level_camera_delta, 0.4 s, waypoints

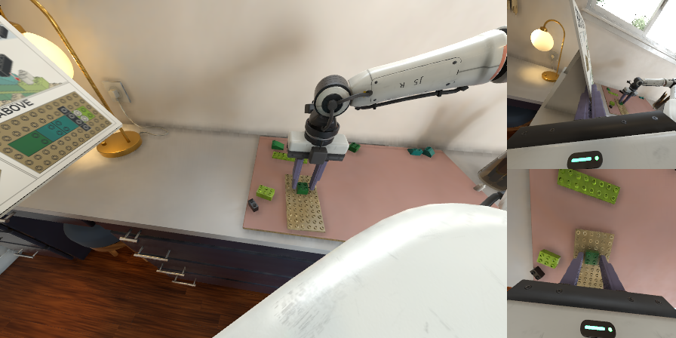R 147 393 326, 0 100 0, 99 0 -10, 40. L -408 55 -34, 29 22 93, 85 -50 -15, 3. Base. Camera 440, 0 71 70, 100 0 0

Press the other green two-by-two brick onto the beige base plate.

R547472540504517499513 L500499500501500500497
